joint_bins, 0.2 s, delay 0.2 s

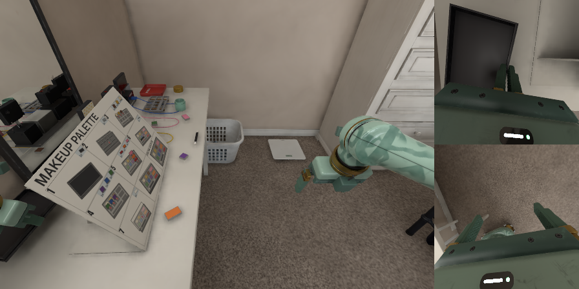R joints 39 69 -29 122 97 -110 -91, 459 -374 114, 26 -6 -96, -23 -97 0, 110. L joints 51 54 -39 95 89 -93 -147, 573 352 71, 33 -12 -93, -37 -93 -1, 6. Torso joints 256. Base. Camera 185 -21 542, 76 -19 -62, -25 -97 0

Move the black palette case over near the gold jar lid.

128 128 128 128 128 128 128 255 128 128 128 129 128 128 128 0 128 128 128 128
